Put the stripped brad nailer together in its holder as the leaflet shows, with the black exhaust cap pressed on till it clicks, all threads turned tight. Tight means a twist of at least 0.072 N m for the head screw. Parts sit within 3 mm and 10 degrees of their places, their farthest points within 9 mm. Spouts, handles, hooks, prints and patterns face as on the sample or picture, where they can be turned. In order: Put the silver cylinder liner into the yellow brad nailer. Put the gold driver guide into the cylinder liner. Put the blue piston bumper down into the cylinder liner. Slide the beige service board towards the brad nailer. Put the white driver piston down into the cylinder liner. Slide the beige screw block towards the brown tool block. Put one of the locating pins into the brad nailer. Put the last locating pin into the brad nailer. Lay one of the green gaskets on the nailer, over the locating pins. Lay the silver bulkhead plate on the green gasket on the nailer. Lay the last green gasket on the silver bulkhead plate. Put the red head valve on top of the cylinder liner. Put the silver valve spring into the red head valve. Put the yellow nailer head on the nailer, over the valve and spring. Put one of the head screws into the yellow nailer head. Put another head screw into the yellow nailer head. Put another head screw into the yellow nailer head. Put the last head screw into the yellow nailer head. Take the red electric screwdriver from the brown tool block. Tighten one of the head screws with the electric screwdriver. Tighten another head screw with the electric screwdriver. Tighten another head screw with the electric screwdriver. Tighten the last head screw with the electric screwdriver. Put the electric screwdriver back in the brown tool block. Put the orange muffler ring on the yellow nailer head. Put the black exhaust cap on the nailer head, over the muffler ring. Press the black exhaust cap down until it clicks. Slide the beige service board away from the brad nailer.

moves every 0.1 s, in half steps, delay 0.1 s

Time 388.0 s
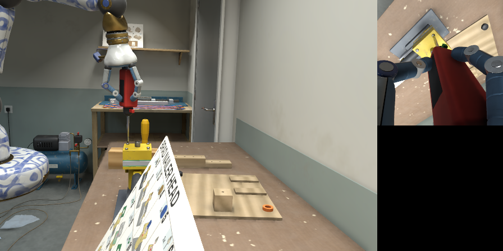C510 R454522472511598513586484548033t500482642i529509645m478512644e361450479

R496492500500486500500i461480474m536486477
hold
Rt500522487i463479475m538489476
hold
hold
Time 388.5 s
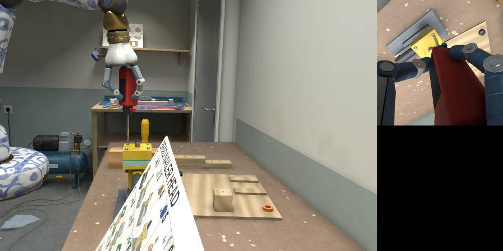C510 R454521472510599514582484555033t500483642i531502644m482517644e362450479

Ri459490477m530479477
Rt500518489i459494478m528476477
R494500500t500517490i460495480m528476478
hold
Ri460495480m528477478
